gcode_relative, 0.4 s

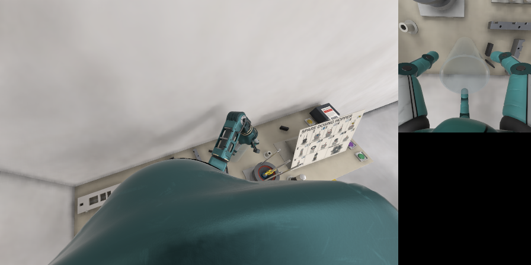R 324 -345 944, 0 0 -100, 48 88 0, 112, tips 0 -65 153, 56 32 152, -56 32 153. Base. Head -20 62. Camera 91 -22 1700, 44 -16 -88, -34 -94 0

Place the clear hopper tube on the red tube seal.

G91 G1 X0.0 Y0.0 Z0.0 A0.0 B0.0 C0.0 S99.1
M100 (thumb) 0.0 6.1 0.0
M100 (index) -7.4 -4.8 -0.7
M100 (middle) 6.2 -2.6 0.0
